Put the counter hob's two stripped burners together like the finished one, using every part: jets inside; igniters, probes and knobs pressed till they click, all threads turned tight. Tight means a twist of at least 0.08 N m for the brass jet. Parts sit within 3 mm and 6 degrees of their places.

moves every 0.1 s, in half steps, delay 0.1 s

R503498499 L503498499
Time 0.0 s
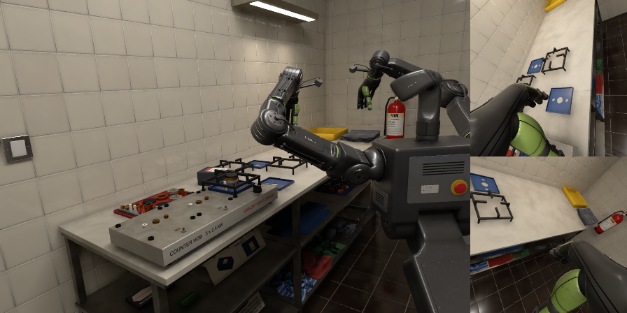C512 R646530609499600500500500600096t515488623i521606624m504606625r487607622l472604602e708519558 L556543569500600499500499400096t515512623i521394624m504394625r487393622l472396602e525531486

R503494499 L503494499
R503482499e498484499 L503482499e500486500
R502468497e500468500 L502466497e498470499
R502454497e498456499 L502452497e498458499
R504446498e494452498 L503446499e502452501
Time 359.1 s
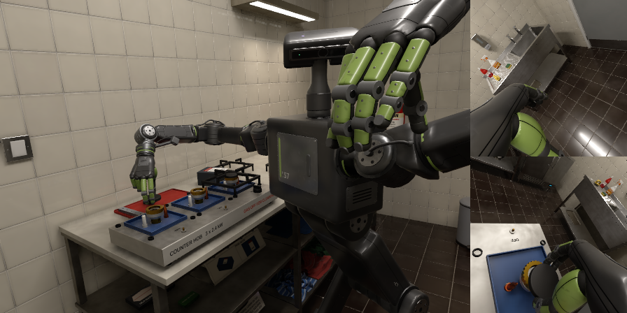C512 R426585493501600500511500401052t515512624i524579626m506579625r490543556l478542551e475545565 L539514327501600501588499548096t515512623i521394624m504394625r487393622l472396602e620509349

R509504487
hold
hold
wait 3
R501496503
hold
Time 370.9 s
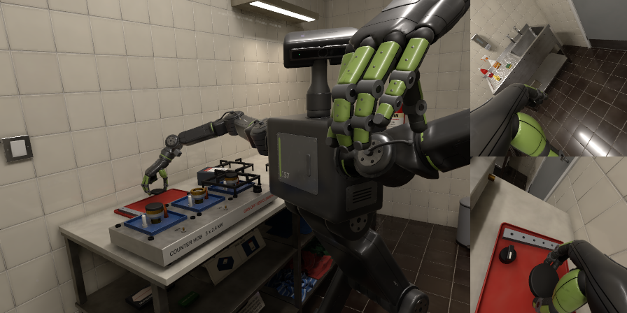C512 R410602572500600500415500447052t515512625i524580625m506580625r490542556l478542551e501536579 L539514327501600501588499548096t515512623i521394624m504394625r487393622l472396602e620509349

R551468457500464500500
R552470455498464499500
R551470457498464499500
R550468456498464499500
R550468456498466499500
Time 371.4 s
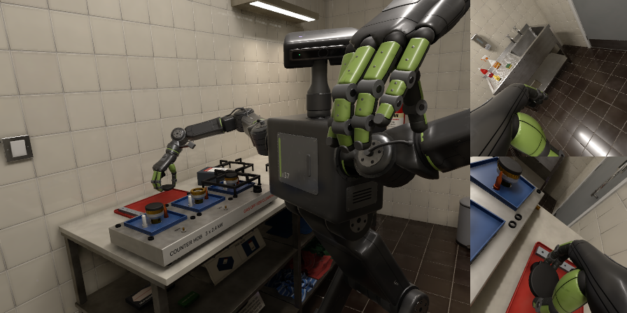C512 R424595561499600500438500422052t515512625i524580625m506580625r490542556l478542551e510534581 L539514327501600501588499548096t515512623i521394624m504394625r487393622l472396602e620509349

R552468455501464498500
R552468455501464498500
R550470456498464499500
R549470458498464499500
R551472457498464499500
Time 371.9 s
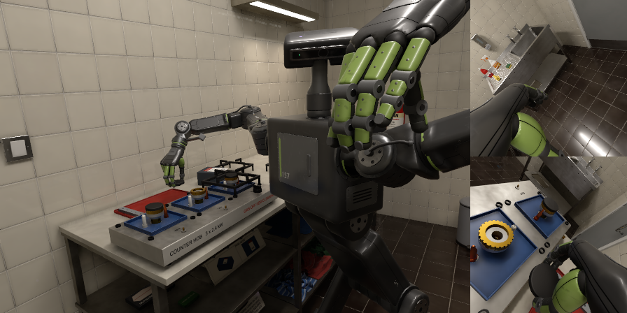C512 R438587549500600500467500406052t515512625i524580625m506580625r490542556l478542551e516532582 L539514327501600501588499548096t515512623i521394624m504394625r487393622l472396602e620509349

R552478455500466500500
R554484454500466500500
R554490454499464497500
R552494455499464497500
R544500461498470499500
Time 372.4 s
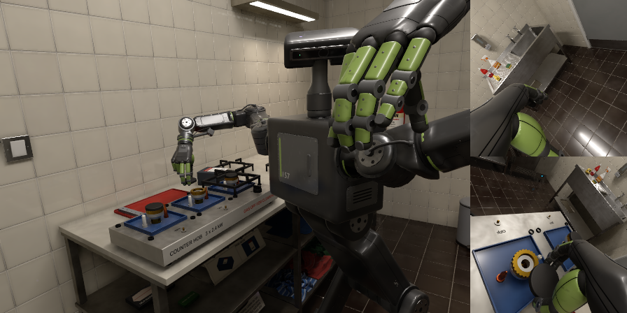C512 R451584539500600500496500400052t515512625i524580625m506580625r490542556l478542551e519532582 L539514327501600501588499548096t515512623i521394624m504394625r487393622l472396602e620509349

R533504471500476500500
R525508480500482500500
R517508485498490499500
R508504491498496499500
hold
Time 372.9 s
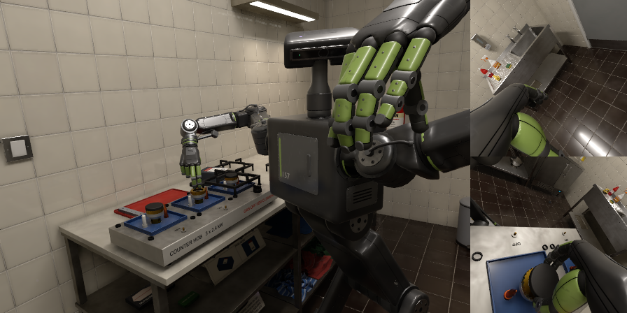C512 R459586532500600499513499401052t515512625i524580625m506580625r490542556l478542551e520532582 L539514327501600501588499548096t515512623i521394624m504394625r487393622l472396602e620509349

R498498499
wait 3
R498498499
R497500501
hold
R498498499
hold
hold
R501500498
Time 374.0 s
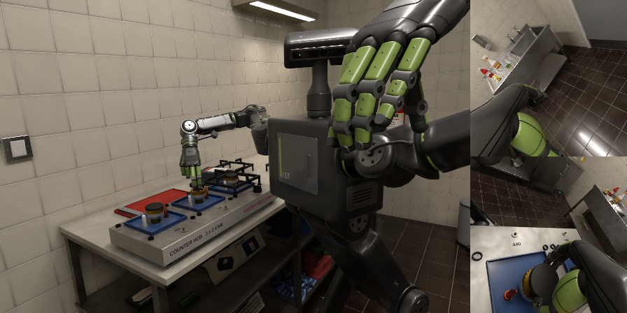C512 R458586533500600499513499401052t515512625i524580625m506580625r490542556l478542551e520532582 L539514327501600501588499548096t515512623i521394624m504394625r487393622l472396602e620509349

R501502498
R500504500
R498506499
R498506499
R498504499
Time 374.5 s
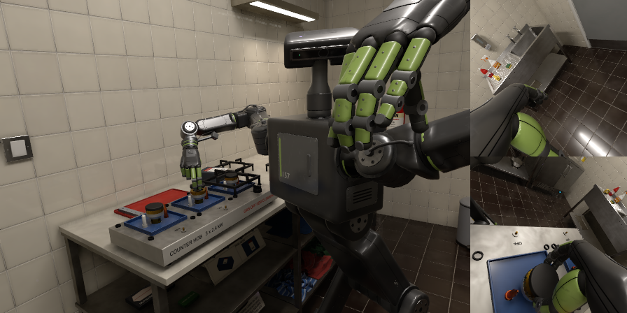C512 R459588533500600499513499401052t515512625i524580625m506580625r490542556l478542551e520532582 L539514327501600501588499548096t515512623i521394624m504394625r487393622l472396602e620509349

R498504499
R498508499
R500508500
R500508500
R499506497
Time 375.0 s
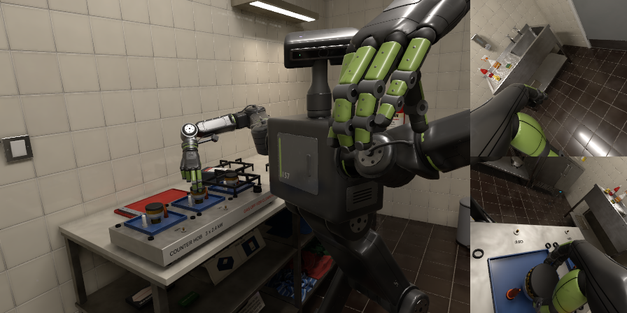C512 R459590533500600499513499401052t515512625i524580625m506580625r490542556l478542551e520532582 L539514327501600501588499548096t515512623i521394624m504394625r487393622l472396602e620509349

R499504497
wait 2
Rt500511499i500495500m500495499
Rt501500500i500499500m500499500
Rt500498500i500502500m500502500
Rt500496500i500504500m500504500
Rt500493500i500508500m500509500r500499502l500499501
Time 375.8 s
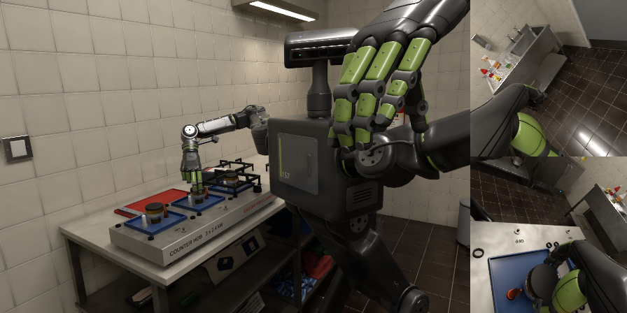C512 R459591533500600499513499401057t515510625i524582626m506582625r490542556l478542551e520532582 L539514327501600501588499548096t515512623i521394624m504394625r487393622l472396602e620509349

Rr500497503l501497503
Rt500497500r500499506l501498505
Rm500501500r500499504
Rr500500503l500500502
Rr500500502l500501503
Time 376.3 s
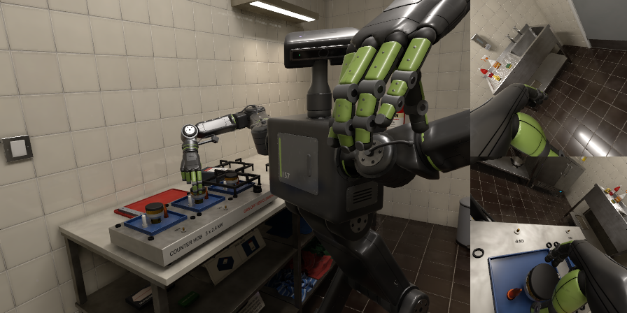C512 R459591533500600499513499401069t515505625i524589626m506589626r490540562l478539556e520532582 L539514327501600501588499548096t515512623i521394624m504394625r487393622l472396602e620509349

Rr500500502
Rr500500502
R498492499r500500502l500500501
R498482499r500500502
R500470500l500499501
R500462500
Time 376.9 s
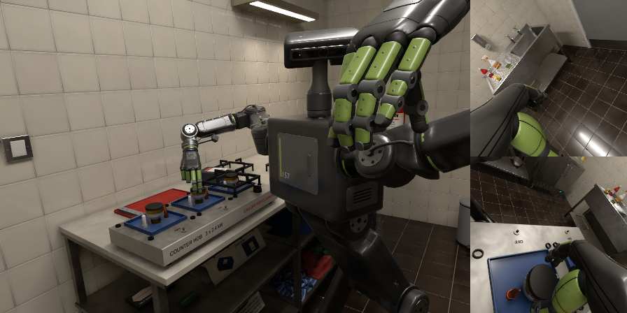C512 R459588533500600499514499401069t515505625i524589626m506589626r490540565l478540559e520532582 L539514327501600501588499548096t515512623i521394624m504394625r487393622l472396602e620509349

R498464499
R498472499
R498482499
hold
hold
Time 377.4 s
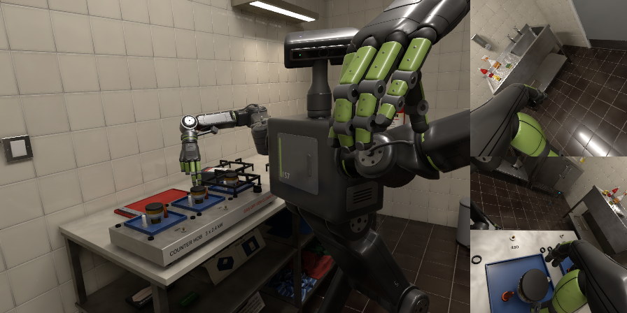C512 R459581533500600499514499401069t515505625i524589626m506589626r490540566l478539559e520532582 L539514327501600501588499548096t515512623i521394624m504394625r487393622l472396602e620509349

hold
R492488502501504498500t500511500i500489500m501488500
R482478505501510498500
R465486513500518500500t500510500i500489500m500489500
R445502522500524500500t500503500
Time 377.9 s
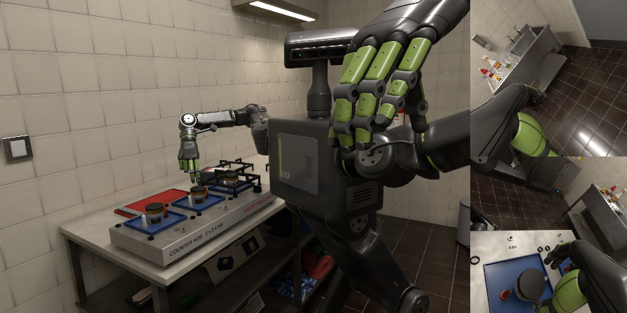C512 R456578534501600500509500400050t515514625i524579626m507579626r490540566l478539559e519531582 L539514327501600501588499548096t515512623i521394624m504394625r487393622l472396602e620509349

R426518531502530501500t500502500i500497500
R415530536502534501500t500503500
R415542536500536500500t500504499i499497499m500497499l501500500
R416548534500536500500t500502500i500499500m500499500
R419550534502536501500
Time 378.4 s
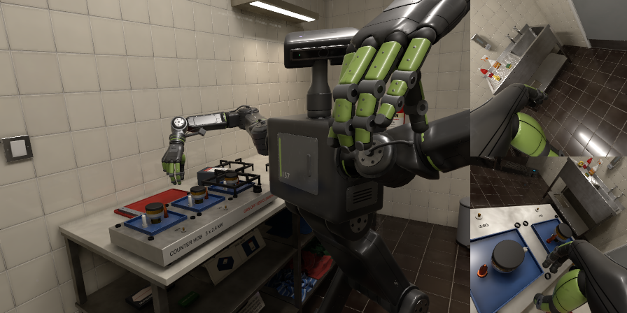C512 R436586542501600499479500402040t515519624i524574625m506574625r490540566l479539559e508534581 L539514327501600501588499548096t515512623i521394624m504394625r487393622l472396602e620509349

R422552533502536501500i500501500m500501500
R425556532502536501500
R426558531502534501500
R438554527502530501500
R452548519501526503500
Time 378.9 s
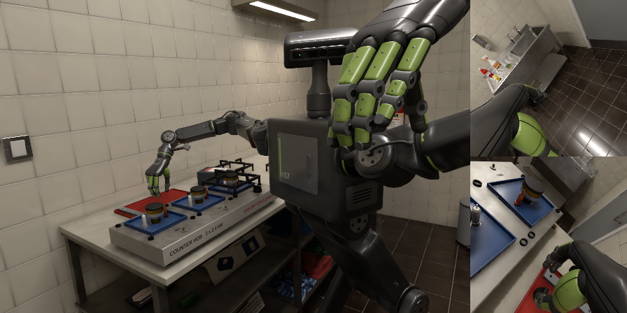C512 R416601551502600500450500414041t515518625i524575625m506575625r490540566l479539559e496538577 L539514327501600501588499548096t515512623i521394624m504394625r487393622l472396602e620509349

R469538511501518503500
R482524505502510501500
R493512503
hold
R500498500
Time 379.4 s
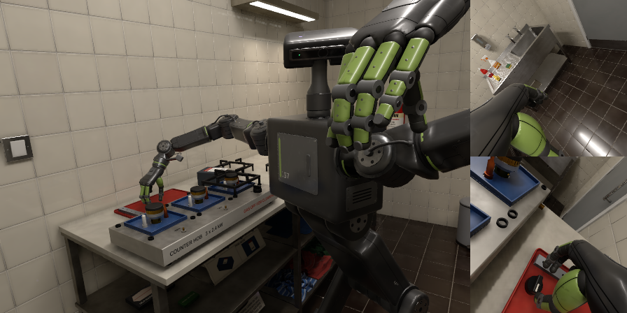C512 R410608554501600500440501420041t515518625i524575625m506575625r490540566l479539559e493539576 L539514327501600501588499548096t515512623i521394624m504394625r487393622l472396602e620509349

hold
Rt500497500i500503500m500503500
R501506498
R501516498
R498524499499500502500
R498528499
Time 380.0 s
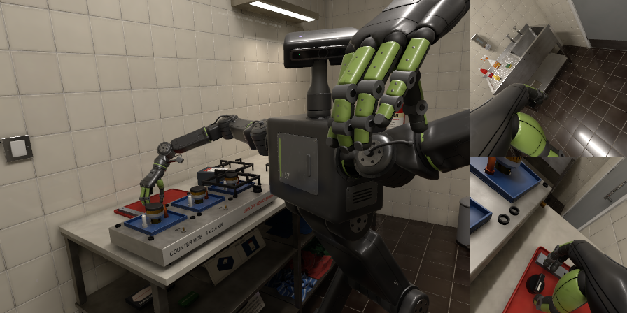C512 R410611554500600500440500420047t515516625i524578625m506578625r490540566l479539559e492540576 L539514327501600501588499548096t515512623i521394624m504394625r487393622l472396602e620509349

R501528498
R500528500
R500522500
R500514500
R501506498
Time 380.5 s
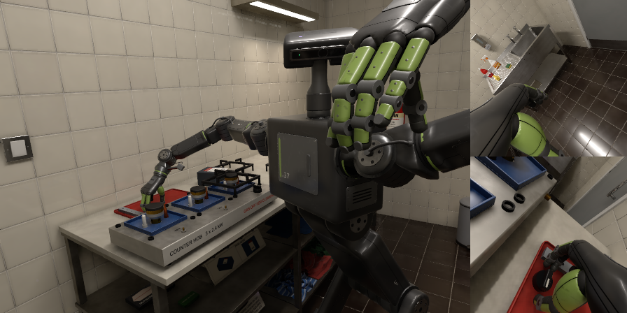C512 R409618554500600500440500420047t515516625i524578625m506577625r490540566l479539559e490541575 L539514327501600501588499548096t515512623i521394624m504394625r487393622l472396602e620509349

hold
hold
hold
Rt500506499i500495500m500496500
hold
Rt500506500i500495500m500496500
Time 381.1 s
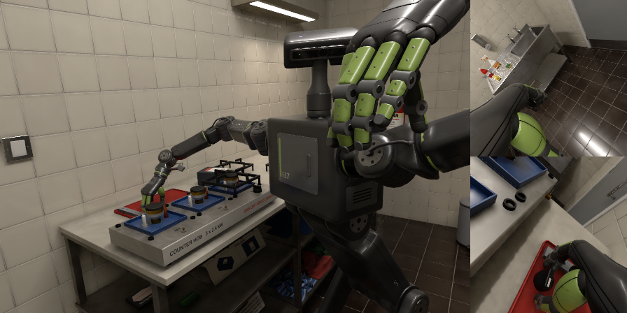C512 R410618554500600500440500420042t515518624i524575625m506575625r490540566l479539559e490541575 L539514327501600501588499548096t515512623i521394624m504394625r487393622l472396602e620509349

Ri500495500m500496500
Rt500503500i500496500m500496500
Rt500504500i500495500m500496500
Rt500499500i501500500m500496500
Rt500499500i500501500m500496500
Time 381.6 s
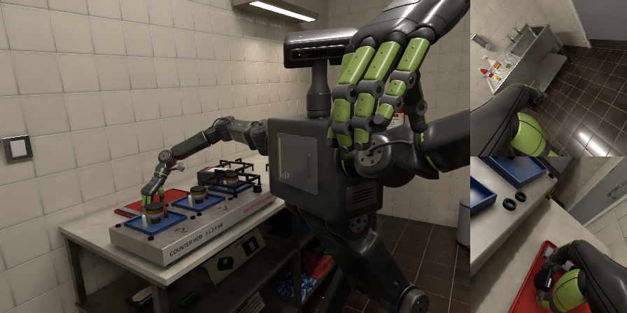C512 R410619554500600500440500420031t515523625i524569626m506569625r490540566l479539559e490541575 L539514327501600501588499548096t515512623i521394624m504394625r487393622l472396602e620509349

Rt500504500i500498500m500499500
Rt501512498i499494499m500498499r500500498l500500498
Rr500500497
Rt500509498i499496499l501500497
Rt500509498i499495499m500496499r500500497
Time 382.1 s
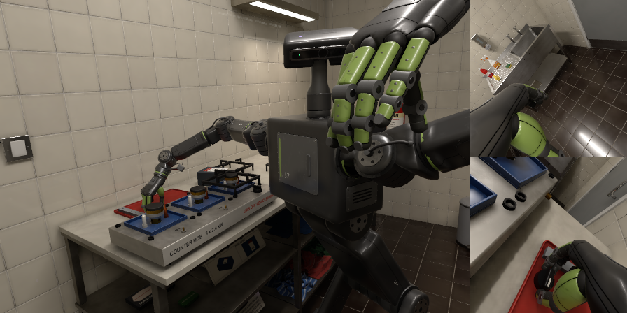C512 R410619554500600500440500420029t515525624i524569625m506569625r490540563l479539557e490541575 L539514327501600501588499548096t515512623i521394624m504394625r487393622l472396602e620509349

Rt500511497i499494498m500495498r500500497l501501498
Rr500500497l500500498
Rt501513497i499492498m500494498r500500497l500500498
Rl500500498
Rr500501497l500501498
hold
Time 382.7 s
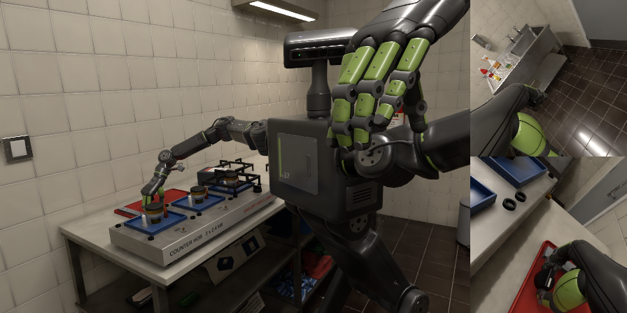C512 R410619554500600500440500420028t515525624i524568625m506568625r490540559l479540553e490541575 L539514327501600501588499548096t515512623i521394624m504394625r487393622l472396602e620509349

hold
R501496498i499493499r499501499l500501499
hold
hold
Rr500502499l500501499
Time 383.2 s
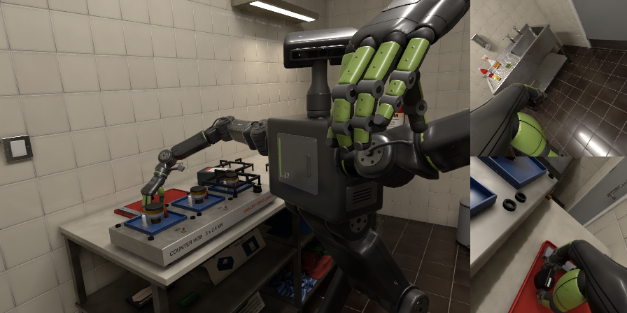C512 R410618554500600500440500420028t515525624i524568626m506568625r490541557l478541552e490541575 L539514327501600501588499548096t515512623i521394624m504394625r487393622l472396602e620509349

R501496498
R501480498
R502460497500498500500
R506444487500488500500
R513436475500478500500
R520434461500470500500
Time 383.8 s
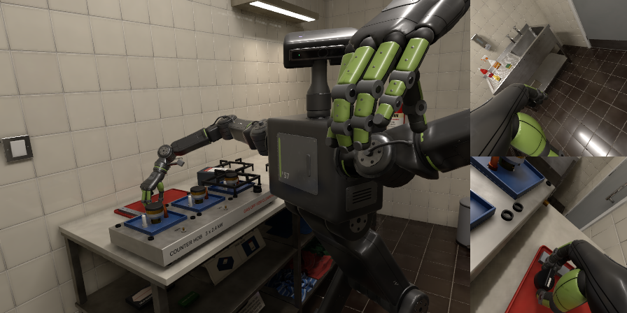C512 R411610552500600500445500417028t515525624i524568626m506568625r490543556l478542551e492539576 L539514327501600501588499548096t515512623i521394624m504394625r487393622l472396602e620509349

R526434452500466500500
R525440442500464500500i499492498
R523448434501464498500t502515496m500494498
R517458425501464498500t502516496i499491498m500493498
R512462422500464500500
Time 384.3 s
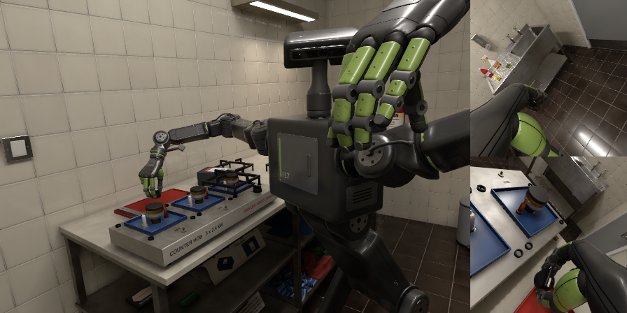C512 R417594537500600500474500404028t515525624i524568625m506568625r490543556l478542551e491539575 L539514327501600501588499548096t515512623i521394624m504394625r487393622l472396602e620509349

R515464422500464500500
R523464420498464499500
R528466423498466499500t501512498i499493499m500496499
R534466422500464500500
R535472423500464500500i499493498
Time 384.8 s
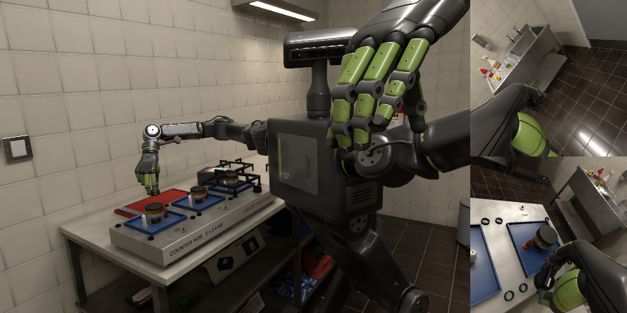C512 R423585517500600500506500400028t515525624i524568626m506568625r490543556l478542551e483542571 L539514327501600501588499548096t515512623i521394624m504394625r487393622l472396602e620509349

R538480422500464500500
R541488422500466500500
R542494423498466499500e464504475
R546498425498464499500e462502473
R551500428500464500500
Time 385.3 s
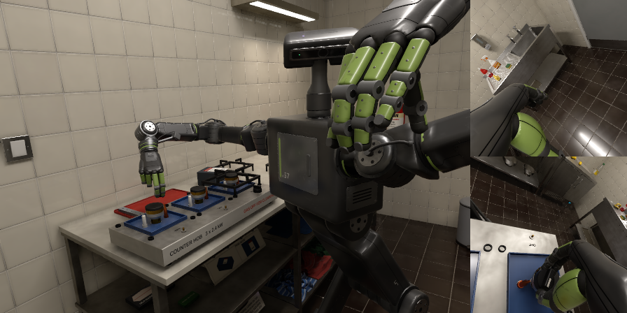C512 R433581496500600500539500408028t515524625i524568625m506568625r490543556l478542551e474544564 L539514327501600501588499547096t515512623i521394624m504394625r487393622l472396602e621509349

R553508432500464500500
R553516436498466499500
R550532444498466499500
R548546450500466500500
R542546460500470500500
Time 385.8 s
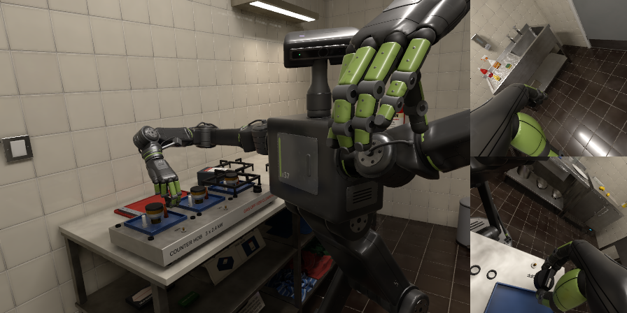C512 R447587478499600500567500425028t515524625i524568625m506568625r490543556l478542551e466548556 L539514327501600501588499548096t515512623i521394624m504394625r487393622l472396602e620509349

R537542469500474500500
R527530480498480499500
R519518486498488499500
R510508492500494500500
hold
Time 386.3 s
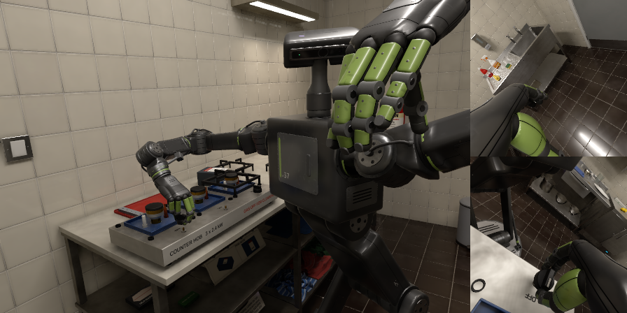C512 R454596471500600500580500439028t515525625i524568625m506568625r490543556l478542551e462551551 L539514326501600501588499548096t515512623i521394624m504394625r487393622l472396602e620509349

hold
R501498503
hold
hold
R501500503
R500500504
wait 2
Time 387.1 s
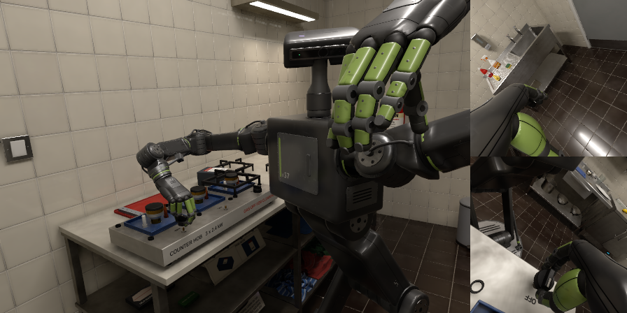C512 R454596472500600500580500440028t515525625i524568625m506568625r490543556l478542551e462551551 L539514326501600501588499548096t515512623i521394624m504394625r487393622l472396602e620509349

R502498501
hold
R500500500
R500504500500498500500
R498506499e496496495
R497506501500496500500
R497506501
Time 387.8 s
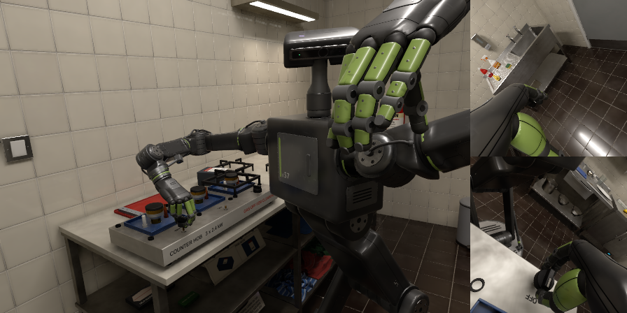C512 R454597471500600500581500441028t515525625i524568625m506568625r490543556l478542551e462551550 L539514327501600501588499548096t515512623i521394624m504394625r487393622l472396602e620509349

R500506500
R502506501
R502506501
R501508503
R501508503
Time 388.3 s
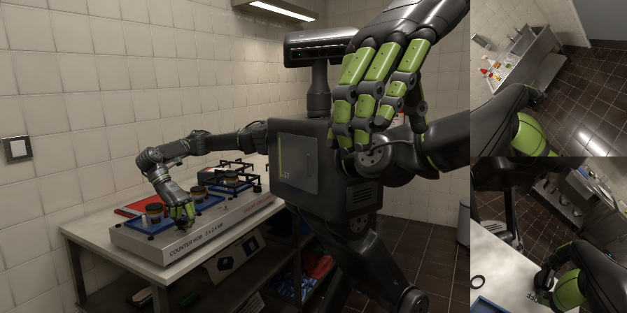C512 R454600471500600500581500441028t515525625i524568625m506568625r490543556l478542551e462552550 L539514327501600501588499548096t515512623i521394624m504394625r487393622l472396602e620509349

R502510501
R500510500
R500506500
Rt501513497m500495499
R502498501t501516496i499492498m500494498
hold
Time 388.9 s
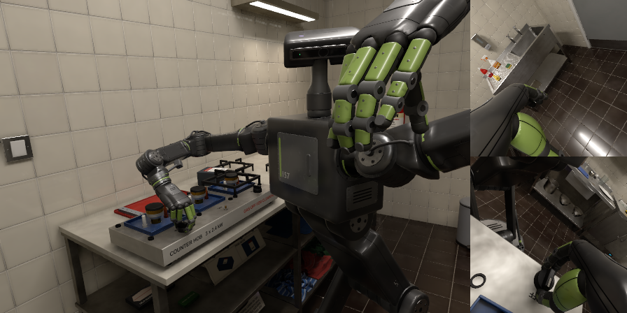C512 R454601471500600500581501441028t515525624i524568625m506567625r490543556l478542551e462552550 L539514327501600501588499548096t515512623i521394624m504394625r487393622l472396602e620509349

hold
hold
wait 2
Rt502522493i498489497m500491497
R500502500t503527491i498486496m500489496
Rt503528491m499488496
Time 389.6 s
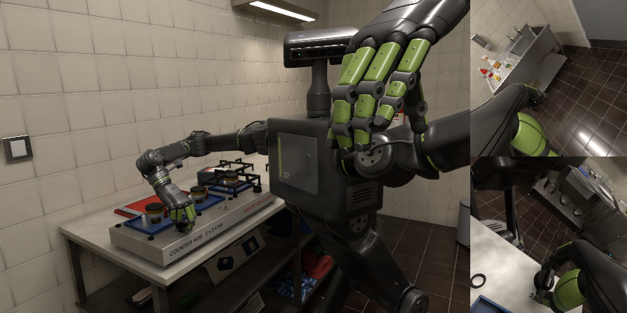C512 R454601471500600500581500441027t515526624i524568625m506567625r490543556l478542551e462552550 L539514327501600501588499548096t515512623i521394624m504394625r487393622l472396602e620509349

R502502501t503529490i498485496m499487495
Rt504532488i498483495m499486494
Rt504536485i497481494m500484493
Rt505538484i497480493
hold
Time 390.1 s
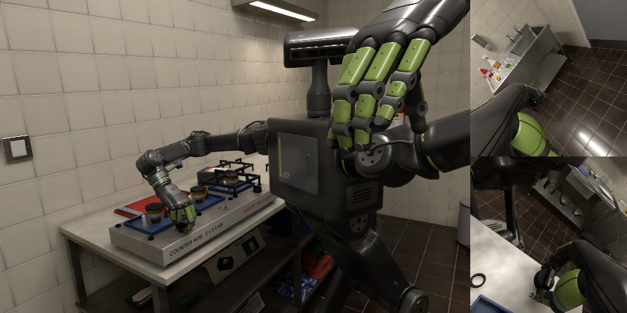C512 R454601471500600500581500441026t515526624i524567625m506566625r490543556l478542551e462552550 L539514327501600501588499548096t515512623i521394624m504394625r487393622l472396602e620509349

Rt504537484
R502502501500498500500
R502502501500494500500
R502502501500492500500
hold
hold
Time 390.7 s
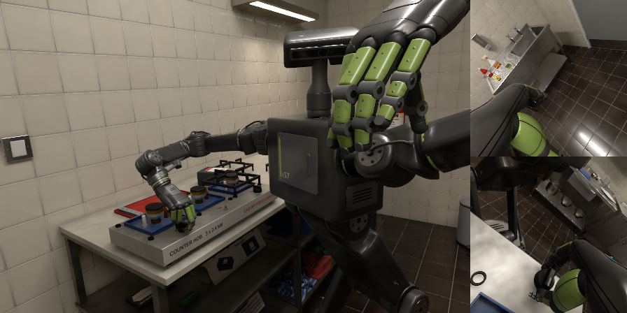C512 R454601471500600500583500444025t515526624i524567625m506566625r490543556l478542551e461553549 L539514327501600501588499548096t515512623i521394624m504394625r487393622l472396602e620509349

hold
R502504501
R502510501
R502516501
R501520503
R501522503
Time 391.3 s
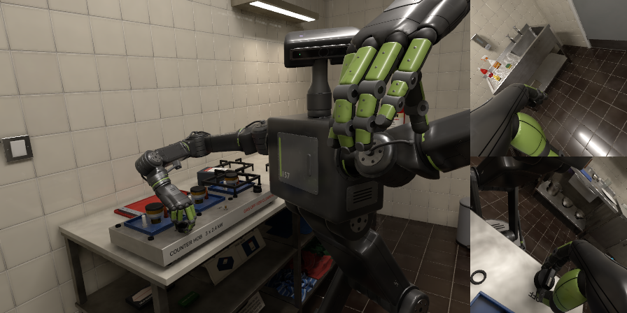C512 R454602471499600500583500444025t515526624i524567625m506566624r490543556l478542551e461553549 L539514327501600501588499548096t515512623i521394624m504394625r487393622l472396602e620509349

R501524503
R501524503
R501526503
R501526503
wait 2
R500514504
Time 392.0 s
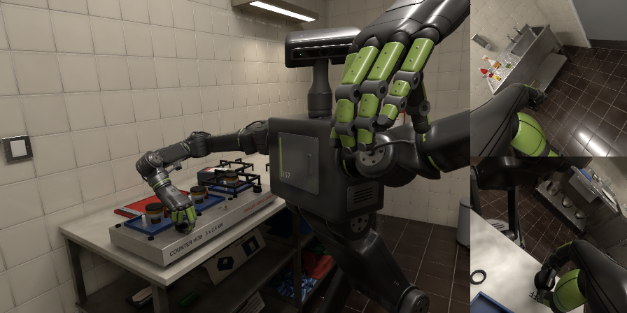C512 R454603471499600500583500444025t514525624i524566624m506564623r490543556l478542551e461553549 L540514327501600501588499547096t515512623i521394624m504394625r487393622l472396602e620509349

R500504504
R501498503
R501494503
R501492503
Rt504531489i498485496m500488495
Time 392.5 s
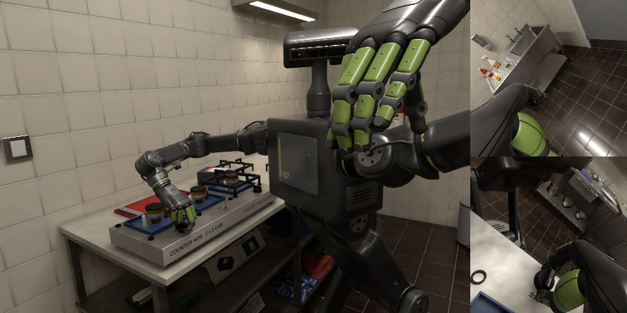C512 R454602471500600500583500445025t514526624i524567625m506566624r490543556l478542551e461553549 L539514326501600501588499548096t515512623i521394624m504394625r487393622l472396602e620509349

Rt504530489
Rt504534487i497482495m500485494
R502498501t505537484i497480493m500484492
hold
Rm499484493
hold
R502498501
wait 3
Rt504535486i497482494m500485493
R502498501500500500500t502518495i499491498m500493497
Rt500499500i500501500m499500500
Rt500498500i500502500m500502500
Rt500497500i500504500m500504500
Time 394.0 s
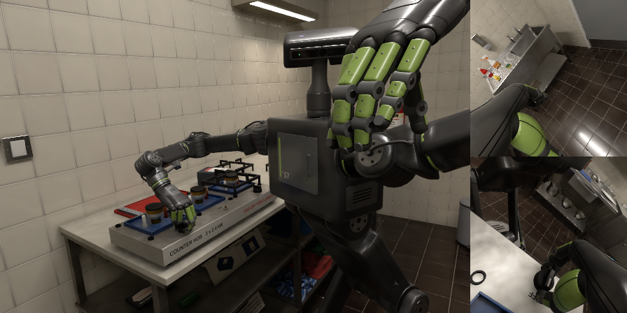C512 R454602471500600500583500445029t514523624i524568625m505566624r490543556l478542551e461553549 L539514327501600501588499548096t515512623i521394624m504394625r487393622l472396602e620509349

Rt500490499i500512500m500512500r500499502l500499502
Rt500490500i500510500m500513501r500499504l500499503
Rt501494500i499506500m501507501r500497505l501498505
Rt501500500r500499506l500499503
R501498503r500500504l501498504
